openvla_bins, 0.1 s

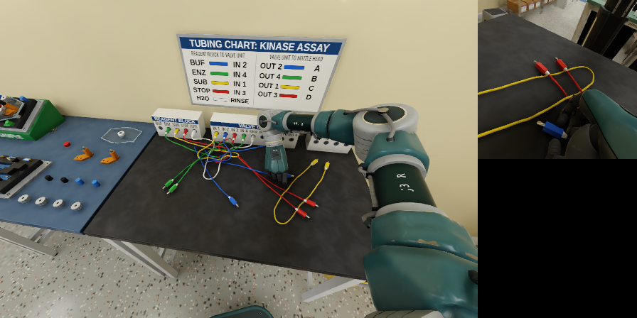R 173 68 670, 31 64 71, -10 76 -64, 10, tips 17 29 107, 18 64 107, 7 44 74, -10 40 66, -21 39 60. Base. Head -12 46. Camera 528, 0 -69 -72

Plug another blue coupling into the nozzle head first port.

128 128 128 128 128 128 26 128 129 128 128 127 128 128 128 128 128 128 128 128 128 128 128 128 128 128 128
